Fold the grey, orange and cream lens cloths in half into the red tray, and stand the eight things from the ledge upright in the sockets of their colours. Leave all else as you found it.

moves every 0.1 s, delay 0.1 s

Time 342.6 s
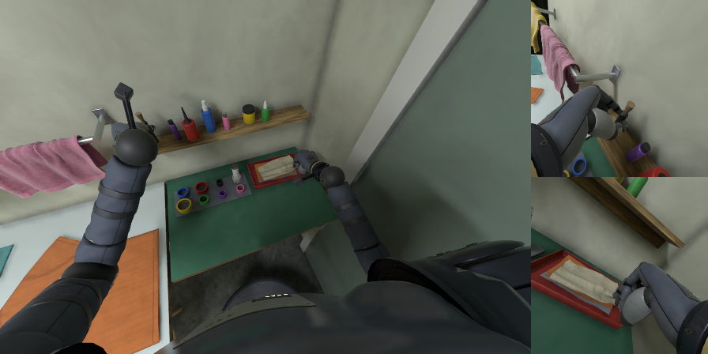C554 R533645368481591537473459587000t521544580i518548624m506544574r490540566l477539559e579630258 L413585356503553585600501496003t515465624i516439625m506455563r490458556l478458551e405612262

L516501472500501500500e499507488
L520505472500502500500e502509488
L521507477500502500500e505509489
L520509485500502500500e506507491
L518512492500502500500
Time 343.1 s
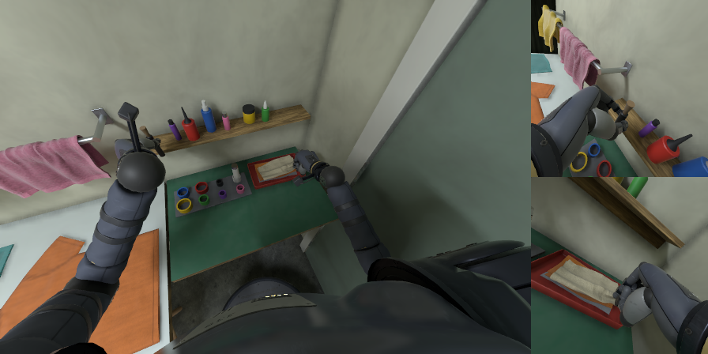C554 R533645368481591537473459587000t521544580i518548624m506544574r490540566l477539559e579630258 L423587342505552585600501494003t516465624i516439625m506455563r490457556l478458551e406616256

L516515497499502500500
L515518500500502500500
L516522502500502500500
L517526503500502500500
L517528504500502500500e506507491
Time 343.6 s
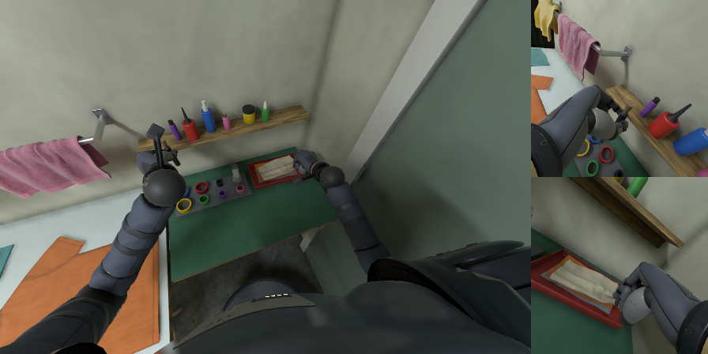C554 R533645368481591537473459587000t521544580i518548624m506544574r490540566l477539559e579630258 L431597341508553585600501490003t516465624i516439625m506455563r489457556l478458551e410621251

L517529505500502500500e506507491
L517529505500502500500e507507492
L518530505500502499500e509506492
L517529506500502499500e509505494
L516527507500502500500e509505496
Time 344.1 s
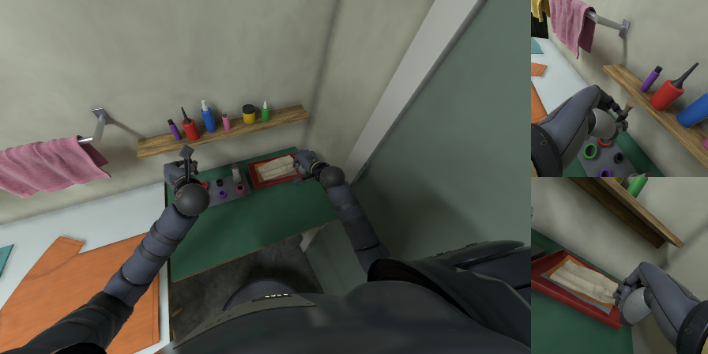C554 R533645368481591537473459587000t521544580i518548624m506544574r490540566l477539559e579630258 L441613344511553584599500487003t516465624i516439625m506455563r489457556l478458551e414624246

L515526508e509504498
L515525511500502500500e509503501
L514524513e510502504
L512524515500502500500
L510523516500502500500
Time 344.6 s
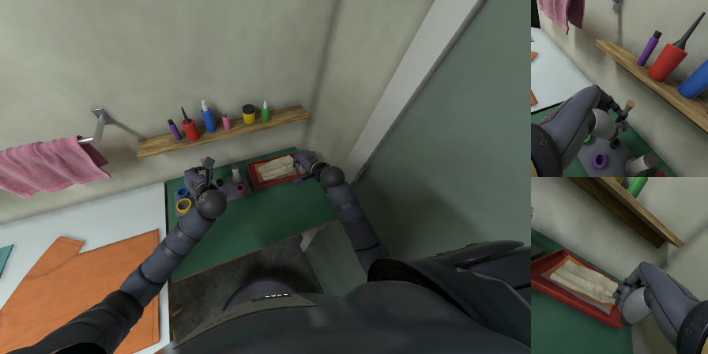C554 R533645368481591537473459587000t521544580i518548624m506544574r490540566l477539559e579630258 L449626349513553584599500484003t516465624i516439625m506455563r489457556l478458551e419626246

L508524515
L505524513
L503521508
L501516503e500500500
L500510500
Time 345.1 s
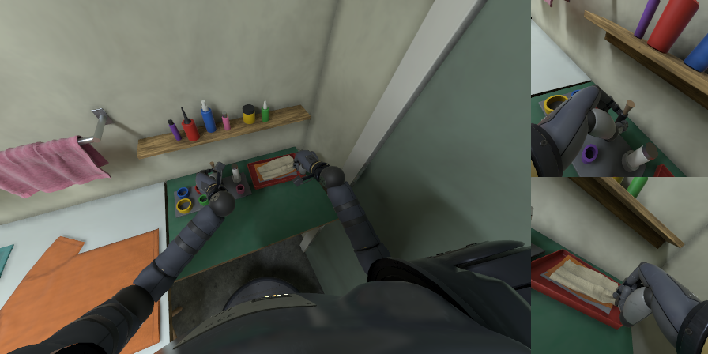C554 R533645368481591537473459587000t521544580i518548624m506544574r490540566l477539559e579630258 L452638356514553584599500483003t516465624i516439625m506455563r489457556l478458551e423627248

hold
hold
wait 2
L498500500
L498501500
L499503500
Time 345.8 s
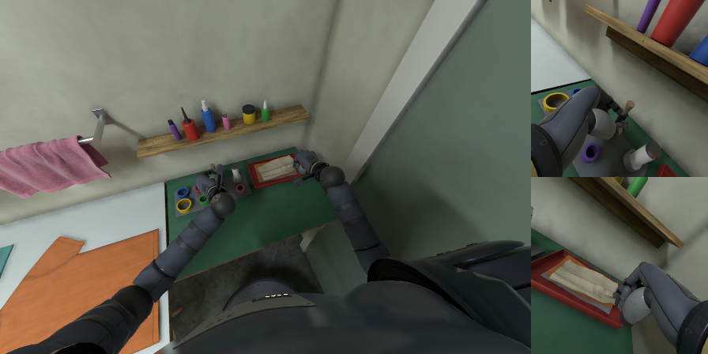C554 R533645368481591537473459587000t521544580i518548624m506544574r490540566l477539559e579630258 L452640356514553584599500483003t516465624i516439625m506455563r489457556l478458551e423627248

L500504500
L500504500
L500504499
L500505499
L500505500t500491497
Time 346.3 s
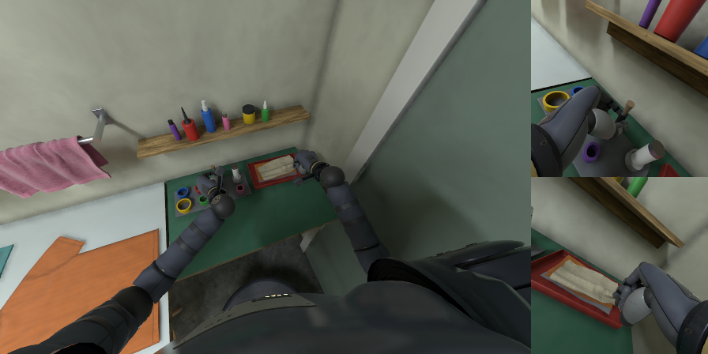C554 R533645368481591537473459587000t521544580i518548624m506544574r490540566l477539559e579630258 L452642356515553584599500483003t516465624i516439625m506455563r489457556l478458551e423627247

L500504500
L500504500
L500504500
L500504500
L500505499
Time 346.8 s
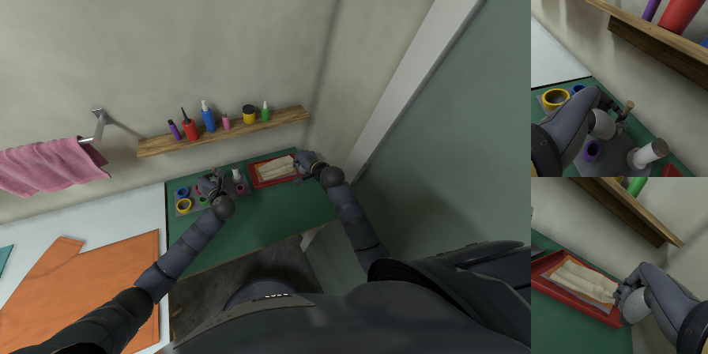C554 R533645368481591537473459587000t521544580i518548624m506544574r490540566l477539559e579630258 L451644356514553584599500483003t515465624i516439625m506455563r489457556l478458551e423627247

L500505499
L500504500
L500503500
L500502500
hold
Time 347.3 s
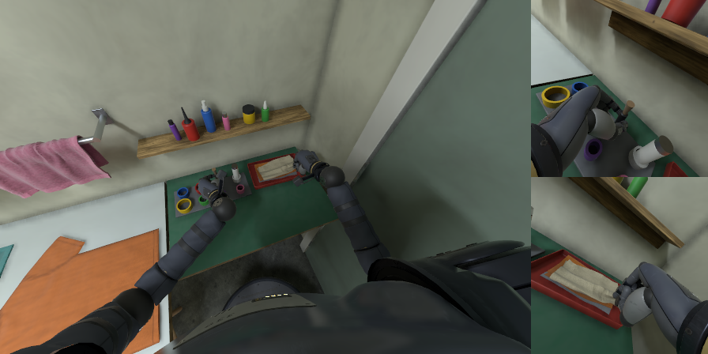C554 R533645368481591537473459587000t521544580i518548624m506544574r490540566l477539559e579630258 L452647356515553584599500483003t515465624i516439625m506455563r489457556l478458551e424628246

hold
Lt500494498i501506498
Lt500499500i500501500
Lt500501500i500499500
Lt500502500i500498500
Lt500503500i500497500
Lt500507500i500494500m500500501r500501501l500500501
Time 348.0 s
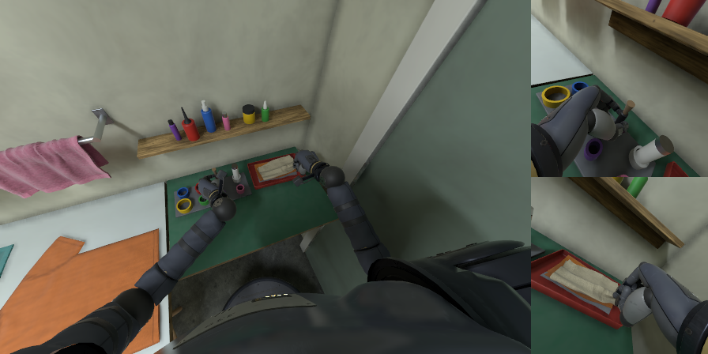C554 R533645368481591537473459587000t521544580i518548624m506544574r490540566l477539559e579630258 L452647356514553584599500483006t516467624i516437625m506455563r489457556l478458551e424628246

Lt500508500i500494500m500501505r500502504l501502503
Lm500501506r500501503l500501503
Lm500500506r500502506l501502505
Lm500500506r500500504l500501503
L500500500m500500502r500500504
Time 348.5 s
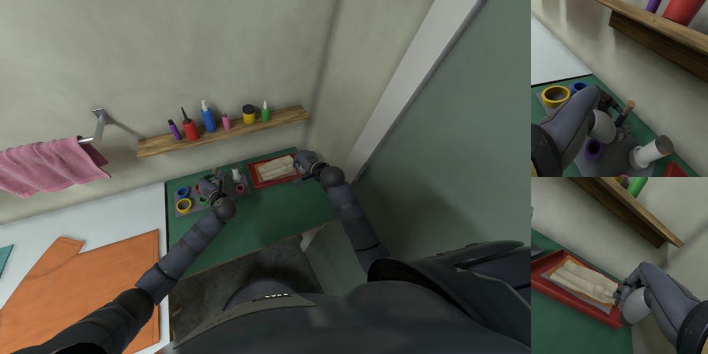C554 R533645368481591537473459587000t521544580i518548624m506544574r490540566l477539559e579630258 L452647356514553584599500483017t515475624i516431625m506456569r490459561l478460556e424628246

Lt500501500m500500502r500500502l501500502
Li500499500m500500502r500500502l501500502
Lr500500502
Ll500500502
Lm500500501r500501501
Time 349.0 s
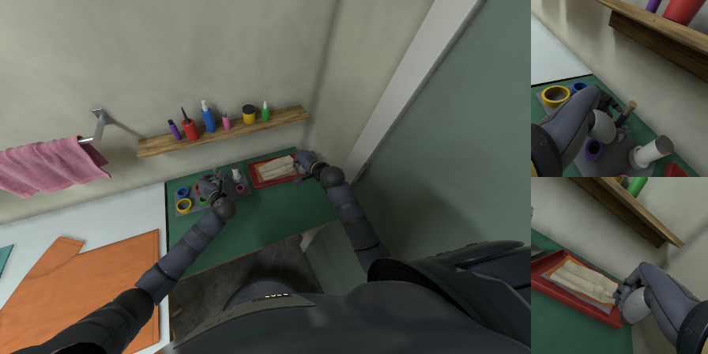C554 R533645368481591537473459587000t521544580i518548624m506544574r490540566l477539559e579630258 L452647356514553584599500483018t515476624i516430625m506456573r490459565l479461558e424628246

hold
L500499498
L498498491
L496496483
L495491475500501500500e485500483
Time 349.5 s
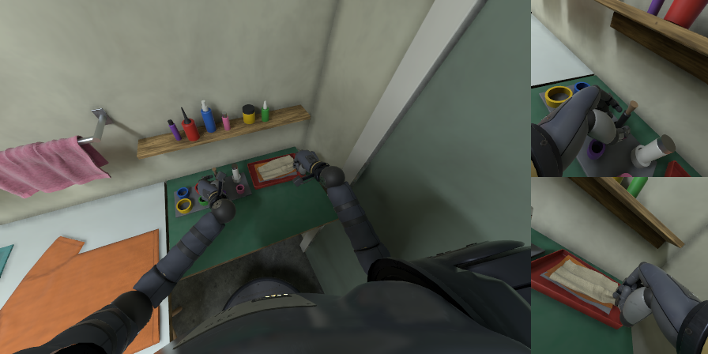C554 R533645368481591537473459587000t521544580i518548624m506544574r490540566l477539559e579630258 L451646353515553584599500483018t515476624i516430625m507456574r490460566l478461560e423628245

L493485472
L487478478499503500500
L483472485499505500500
L481467489499506501500e469488492
L480464489499507501500e468485495
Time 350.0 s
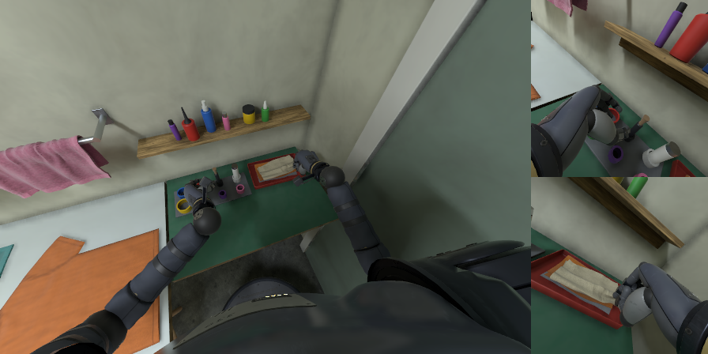C554 R533645368481591537473459587000t521544580i518548624m506544574r490540566l477539559e579630258 L445635342519554582597500477018t515476624i516430625m507456574r490460566l478461560e413627236

L480461490499507500500e469484496
L481461491499506500500e471483497
L481462493499506500500e472481499
L479463496499506500500e472479499
L475462500499506501500e471476502
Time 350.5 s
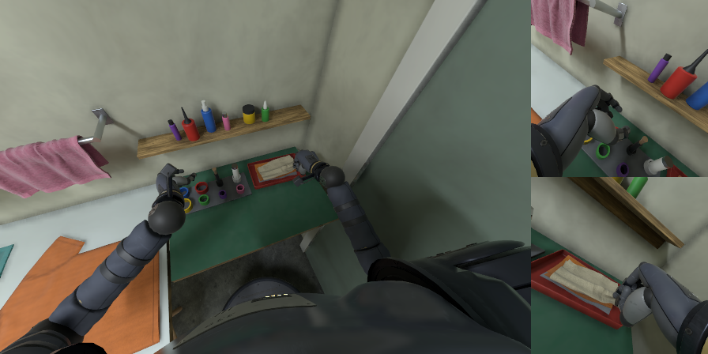C554 R533645368481591537473459587000t521544580i518548624m506544574r490540566l477539559e579630258 L435615337528556578594500466018t515476624i516430625m507456574r490460566l478461560e397618234

L473461505499506501500e471473504
L471462509500505500500e473472505
L472465513500505500500
L475471516499506500500
L482478519499505500500
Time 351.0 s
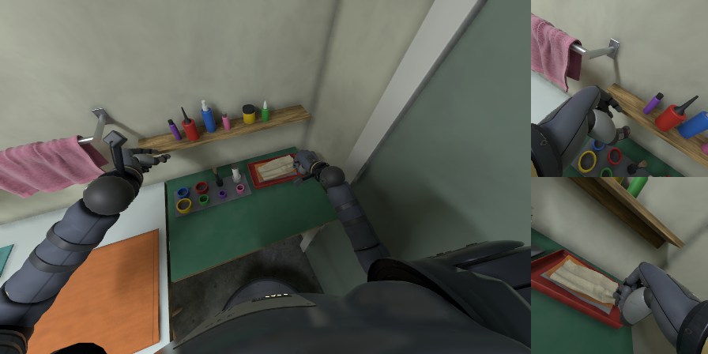C554 R533645368481591537473459587000t521544580i518548624m506544574r490540566l477539559e579630258 L421596341536557574590500456018t515476624i516430625m507456574r490460566l478461560e383604236

L493486522499503500500
L504493524
L511497523
L512499519
L507500510
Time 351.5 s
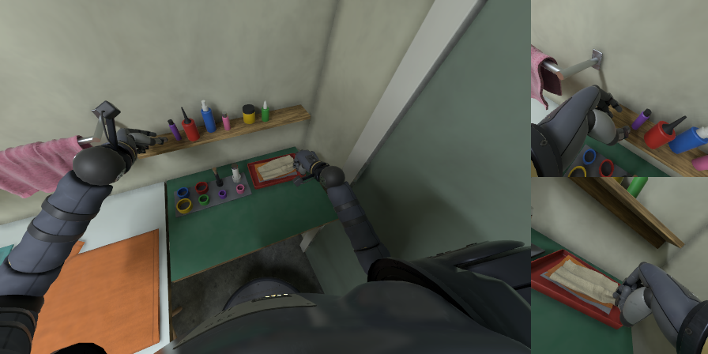C554 R533645368481591537473459587000t521544580i518548624m506544574r490540566l477539559e579630258 L421591353539558572588500453018t515476624i516430625m507456574r490460566l478461560e383601246

hold
hold
hold
hold
L502500503
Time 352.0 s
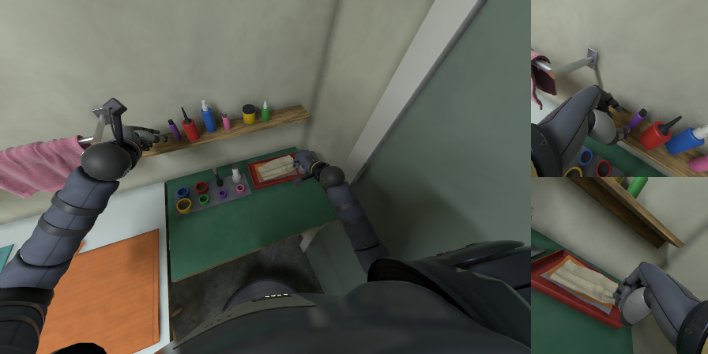C554 R533645368481591537473459587000t521544580i518548624m506544574r490540566l477539559e579630258 L422591354539558572588500453018t515476624i516430625m507456574r490460566l478461560e385602249

L503500504
L503500505e500498504
L503500505
L502500505
L503500505
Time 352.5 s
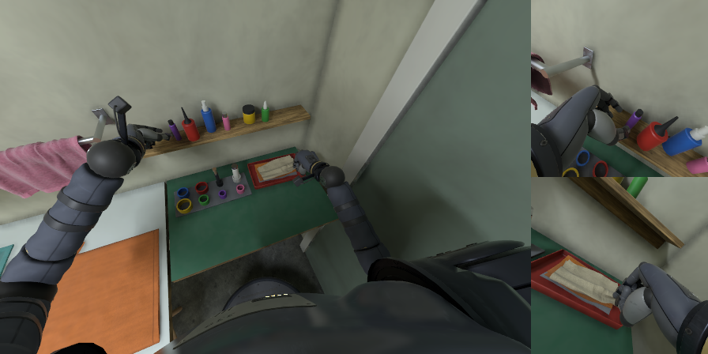C554 R533645368481591537473459587000t521544580i518548624m506544574r490540566l477539559e579630258 L423591357539558572588500453018t515476624i516430625m507456574r490460566l478461560e386602251

L503500505
L503500505
L503500505
L503500505
L502500505
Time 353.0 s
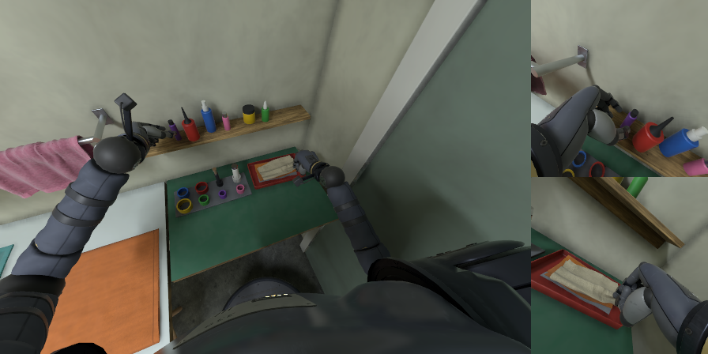C554 R533645368481591537473459587000t521544580i518548624m506544574r490540566l477539559e579630258 L425591359539558572588500453018t515476624i516430625m507456574r490460566l478461560e388602254

L502500505
L503500505
L503500505
L503500505
L503500505501501500500
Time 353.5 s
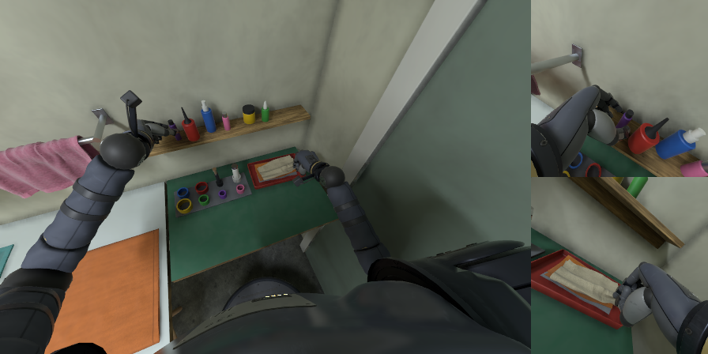C554 R533645368481591537473459587000t521544580i518548624m506544574r490540566l477539559e579630258 L426591362538558572588500453018t515476624i516430625m507456574r490460566l478461560e389602256

L503500505
L502500503500500500500
hold
L500500500
hold
Lt500498500i500501500
Lt500496500i500504500
hold
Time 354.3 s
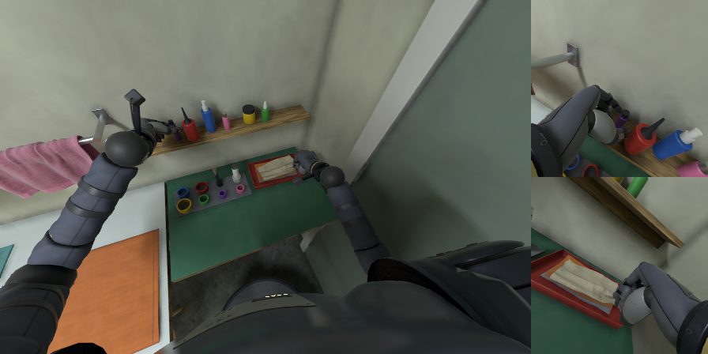C554 R533645368481591537473459587000t521544580i518548624m506544574r490540566l477539559e579630258 L427591364539557572588500453018t515476624i516430625m507456574r490460566l478461560e391603258

Lt499496500i499504500
Lt500497500i500504500
Lt500497500i500504500
Lt500497500i500504500
Lt500497500i500504500
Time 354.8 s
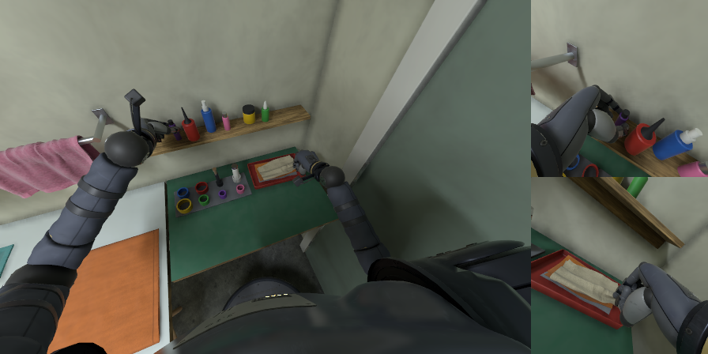C554 R533645368481591537473459587000t521544580i518548624m506544574r490540566l477539559e579630258 L427591364539557572588500453009t515470624i516436625m507456574r490460566l478461560e391603258

L500500500t500497500i500504500
Lt500498499i500503499
Lt501494498i501507498m500500498r500500498l501500498
Lt501491497i502509497m500500497r500500497
Lm500500497l501500497
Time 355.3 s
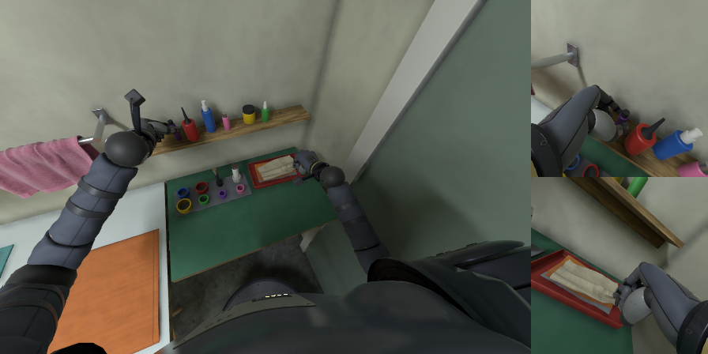C554 R533645368481591537473459587000t521544580i518548624m506544574r490540566l477539559e579630258 L427591364539557572588500453006t515469624i515439625m507456573r490460565l479461559e391603258

Lt500491498i501509497m500500497r500500497
Lm500500497r500500497l501500497
Lt501491498m500500497
Lm500500497r500500497l500500498
Lm500500497l500500498
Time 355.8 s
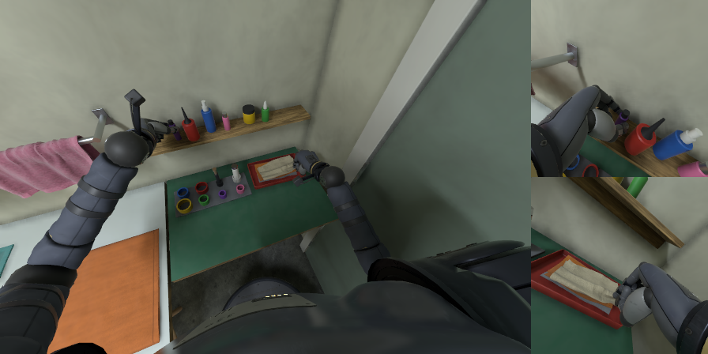C554 R533645368481591537473459587000t521544580i518548624m506544574r490540566l477539559e579630258 L427591364539557572588500453006t515468624i516439625m507456568r490460560l479461555e391603258

hold
Lm500500497r500499498l500499498
L499497499
L497493497500499500500
L493492489m500499498r500499499l500499499
L490494479500498500500
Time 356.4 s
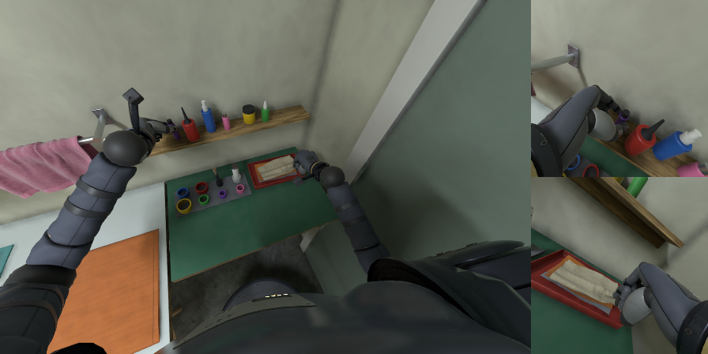C554 R533645368481591537473459587000t521544580i518548624m506544574r490540566l477539559e579630258 L426590363539557572588500453006t515468624i516439625m507456564r490459557l478460552e390602258

L492496473500497500500
L497498471500497500500r500499499l500499499e490499483
L506500471500496500500e496502488
L514504472500494500500e504508494
L518507476500493500500e510511499
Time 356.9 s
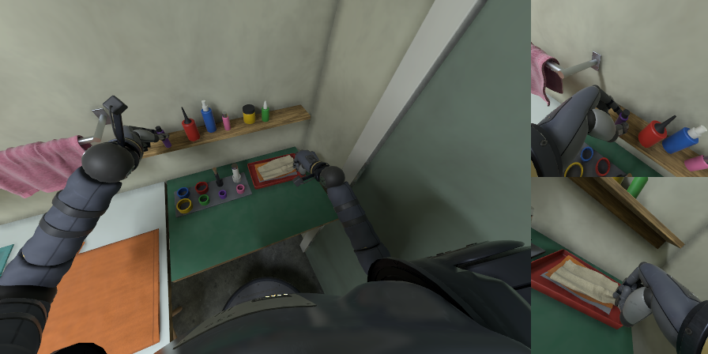C554 R533645368481591537473459587000t521544580i518548624m506544574r490540566l477539559e579630258 L424588350535557574591500458006t515468624i516439625m507455562r490458556l478458551e386602250

L519509479500494500500
L517511483500495500500
L516515488499495500500
L516518492500495500500
L517522493500495500500
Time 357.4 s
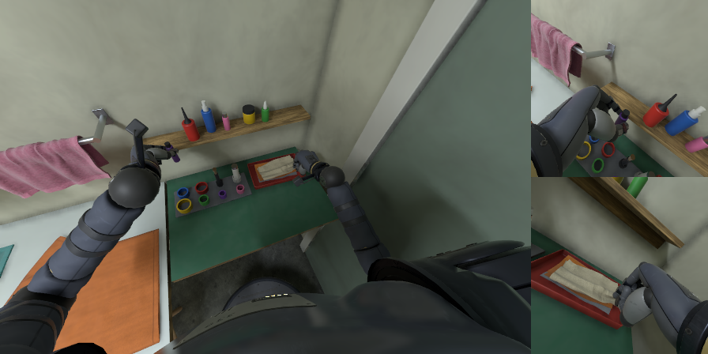C554 R533645368481591537473459587000t521544580i518548624m506544574r490540566l477539559e579630258 L432594340526557578595500468006t515468624i516439625m507455562r490458556l478458551e392609250

L517525494500496500500e515513499
L518527496500496500500e515512499
L517528498500495500500e517513499
L517529499499495500500e519513498
L517529500499496500500e518512498
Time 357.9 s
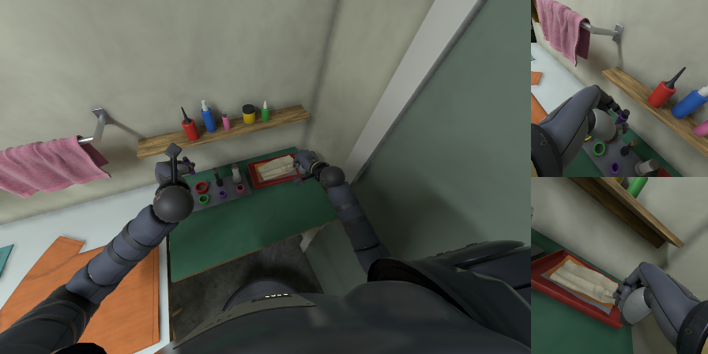C554 R533645368481591537473459587000t521544580i518548624m506544574r490540566l477539559e579630258 L441607337519557580597500476006t515468624i516439625m507455562r490458556l478458551e401616249

L517528501500496500500e518511498
L516527503500496500500e518511499
L515526504500496500500e518510501
L515526504500496500500e518509501
L515525505500496500500e519508501
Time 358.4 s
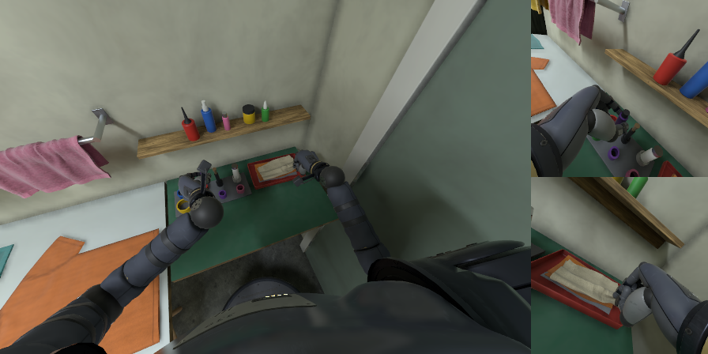C554 R533645368481591537473459587000t521544580i518548624m506544574r490540566l477539559e579630258 L450622338513558581599500484006t515468624i516439625m507455562r490458556l478458551e410622248

L514525505500496500500e519507501
L512526504500496500500e517506501
L509527503e512505499
L505526504500499500500e507504497
L502522502e504502497
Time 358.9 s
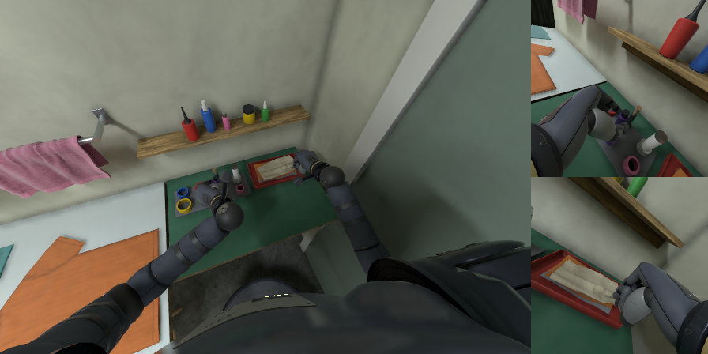C554 R533645368481591537473459587000t521544580i518548624m506544574r490540566l477539559e578630258 L456636341507557582600500491006t515468624i516439625m507455562r490458556l478458551e419626248

L501516501
L500509500
hold
hold
hold
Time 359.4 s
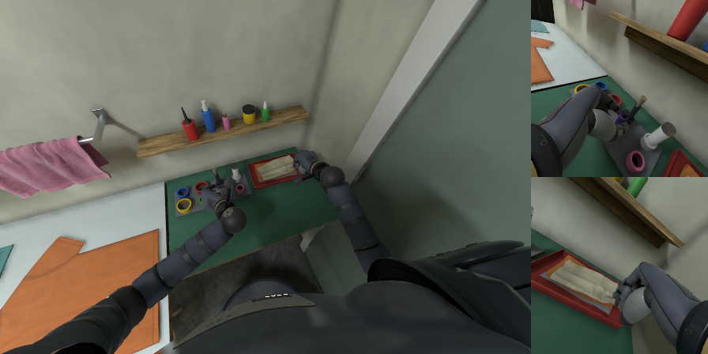C554 R533645368481591537473459587000t521544580i518548624m506544574r490540566l477539559e579630258 L457643342507557582600500491006t515468624i516439625m507455562r490458556l478458551e420626247

L500500499
L501501499
L501502500
L501503500
L500504500
L500505500
L500504500
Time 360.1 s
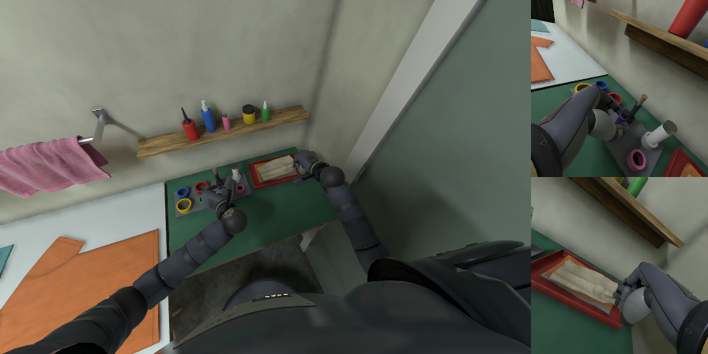C554 R533645368481591537473459587000t521544580i518548624m506544574r490540566l477539559e579630258 L457644341507557582600500491006t515468624i516439625m507455562r490458556l478458551e421627247

L500504500
L500504500
L500504500
L500504500
L500504500
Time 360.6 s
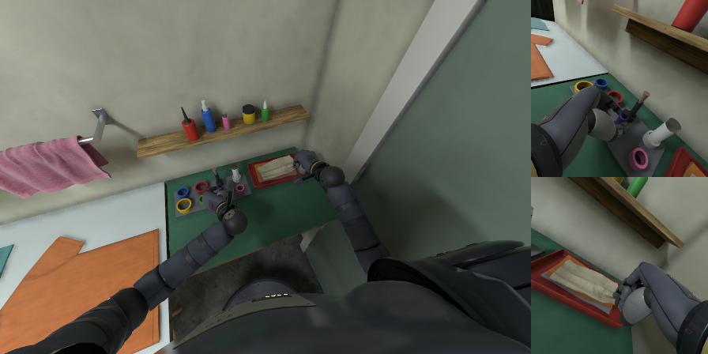C554 R533645368481591537473459587000t521544580i518548624m506544574r490540566l477539559e579630258 L457647341507557582600500491006t515468624i516439625m507455562r490458556l478458551e421627246

L500504500
L500504499
L500505499
L499505500
hold
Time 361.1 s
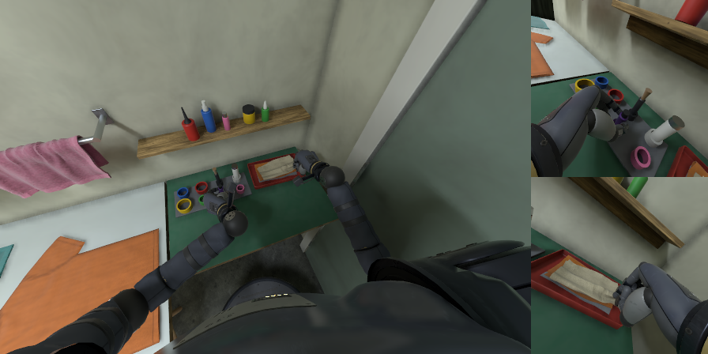C554 R533645368481591537473459587000t521544580i518548624m506544574r490540566l477539559e579630258 L457649341507557582600500491006t515468624i516439625m507455562r490458556l478458551e421627246

hold
hold
L500501500t500494499i501505499
Lt500499500i500501500
Lt500501500i500499500
Lt500503500i500498500
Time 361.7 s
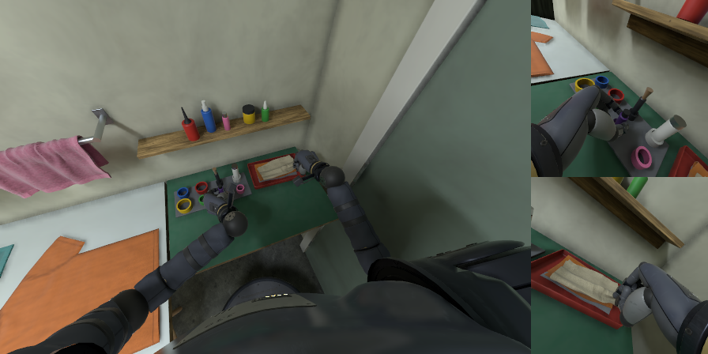C554 R533645368481591537473459587000t521544580i518548624m506544574r490540566l477539559e579630258 L457649341507557582600500491007t516469624i516438625m507455562r490458556l478458551e421627246

Lt500504500i500497500
Lt500506500i500493500m500500502r500501502l500501501
Lt500509500i500490500r500503503
Li499491500m500502507r500501506l501502505
Lt499505500m500502508r500501504l501501503
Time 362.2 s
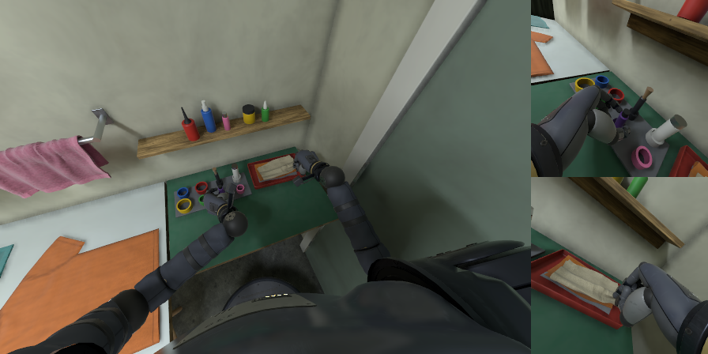C554 R533645368481591537473459587000t521544580i518548624m506544574r490540566l477539559e579630258 L457650341507557582600500491021t516478624i516429625m507455564r490460558l478459552e421627246

Lm499501508l501501506
Lr500499504
Lm500500503l500501504
Lr500499503l500500502
Lr500500502l500500501
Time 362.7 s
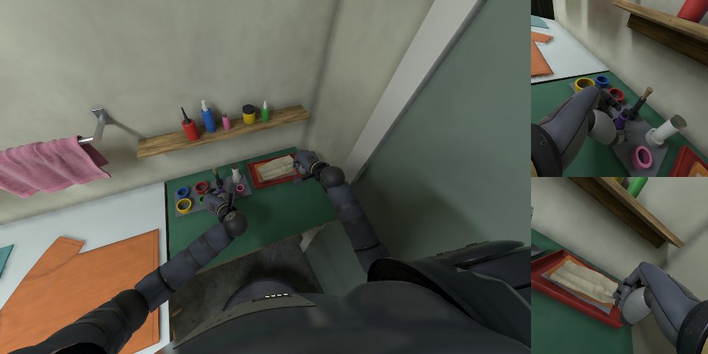C554 R533645368481591537473459587000t521544580i518548624m506544574r490540566l477539559e579630258 L457650341507557582600500491025t515481624i515426625m506457574r490459565l479461559e421627246

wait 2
L500498492
L499496484e493500491
L497492475e489500487
L496486472e488501483
L494478477500501500500e493503479
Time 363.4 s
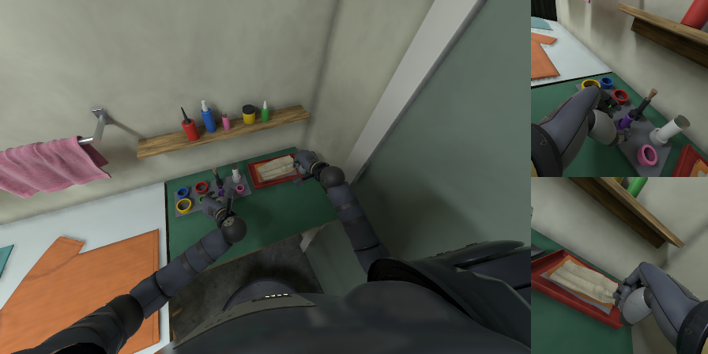C554 R533645368481591537473459587000t521544580i518548624m506544574r490540566l477539559e579630258 L457648335507557582600500491025t515481624i515426625m507457574r491459566l479461559e419627242

L491469485500502500500e494501483
L490462490500502500500e491497493
L491457492500502500500e489495502
L491456494500503500500e490495507
L492457496500503500500e491495511
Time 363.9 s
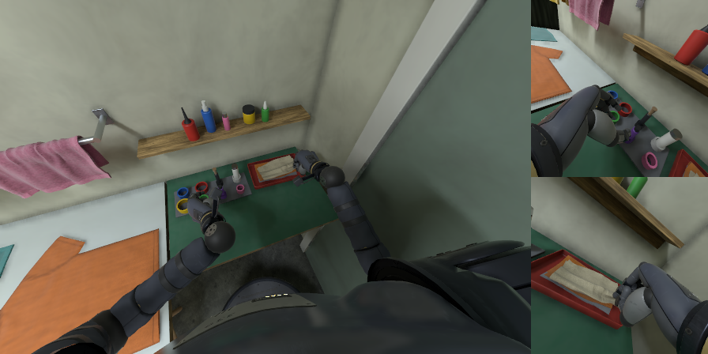C554 R533645368481591537473459587000t521544580i518548624m506544574r490540566l477539559e579630258 L452631327510558581599500488025t515481624i515426625m507457574r491459566l479461559e414627236

L491459500e496497511
L489461504501502500500e505499509
L486462511500502500500
L482462518500502500500
L480463524
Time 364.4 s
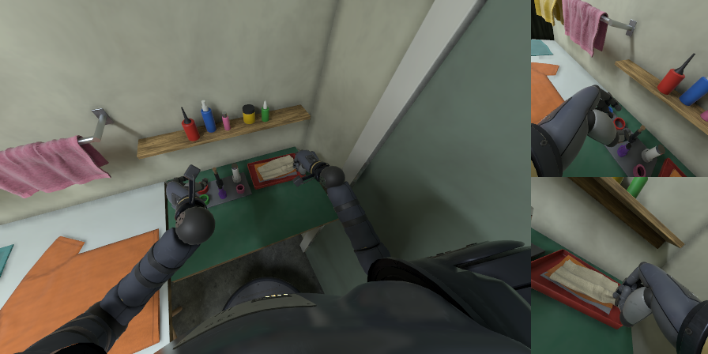C554 R533645368481591537473459587000t521544580i518548624m506544574r490540566l477539559e579630258 L447609328514558581599500483025t515481624i515426625m507457574r491459566l479461559e413625242

L480467528500502500500
L481472529500502500500e491484526
L483478530501502500500e491485523
L489486531e497488520
L496492531
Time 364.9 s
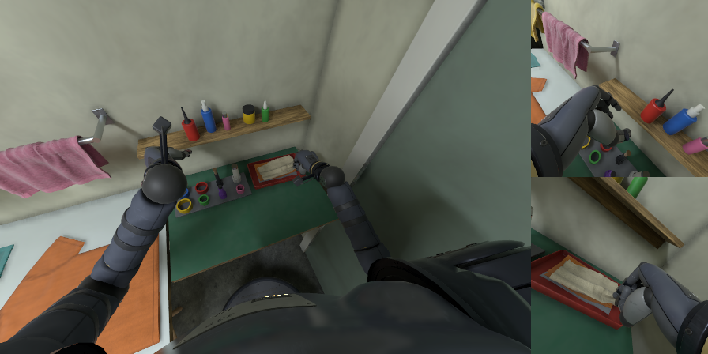C554 R533645368481591537473459587000t521544580i518548624m506544574r490540566l477539559e579630258 L437593342517557580598500480025t515481624i515426625m507457574r491459566l479461559e410618257

L502495527500500500500
L506498521
L505500512
hold
hold
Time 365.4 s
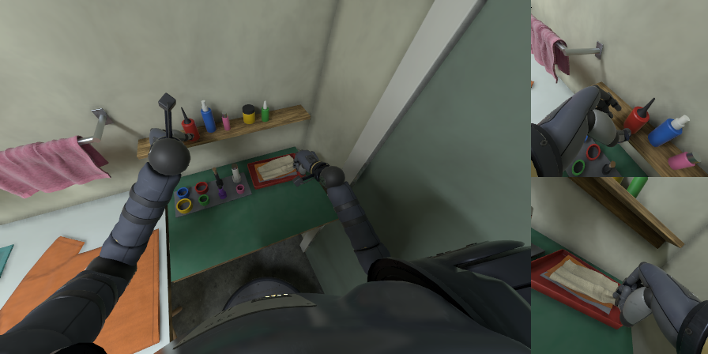C554 R533645368481591537473459587000t521544580i518548624m506544574r490540566l477539559e578630258 L437591355517558580598500479025t515481624i515426625m507457574r491459566l479461559e413615265

hold
Lt500504500i500496500
L500500502t500507500i500493500
L501500504
L501500506
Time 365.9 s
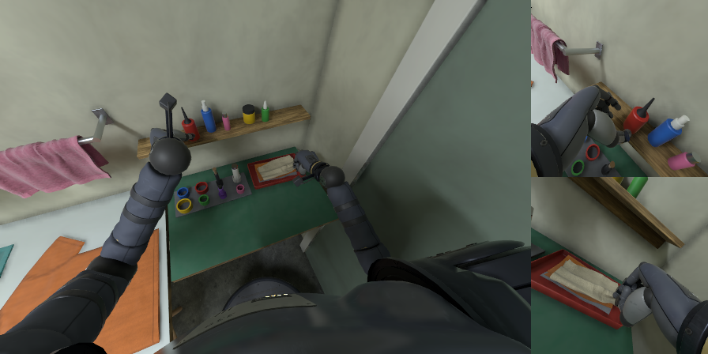C554 R533645368481591537473459587000t521544580i518548624m506544574r490540566l477539559e579630258 L438591355517557580598500479030t515484625i515422625m507457574r491459566l479461559e413615265

L501500506
L501499506
L501499506
L501500505
L501500505
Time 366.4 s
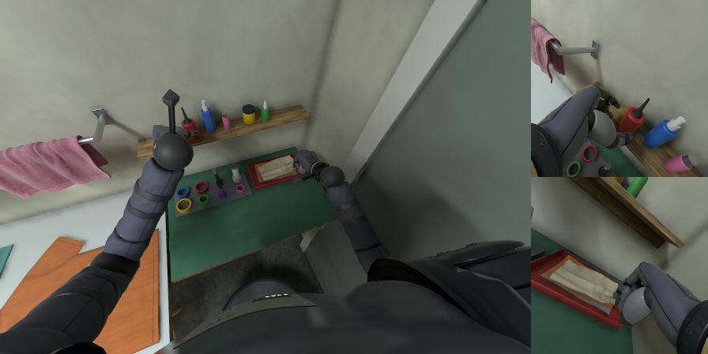C554 R533645368481591537473459587000t521544580i518548624m506544574r490540566l477539559e579630258 L438591358517557580598500479035t515488624i515419625m507457574r491459566l479461559e414614267

L501500505
L501500506
L502500506
L502500506e499497504
L501500505
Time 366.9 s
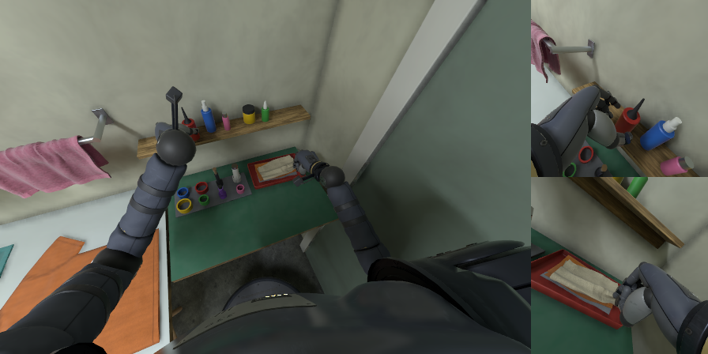C554 R533645368481591537473459587000t521544580i518548624m506544574r490540566l477539559e579630258 L439591361517557580598500479035t515488624i515419625m507457574r491459566l479461559e416614268

L500500505
L501500505
L502500506
L502500506
L501500504
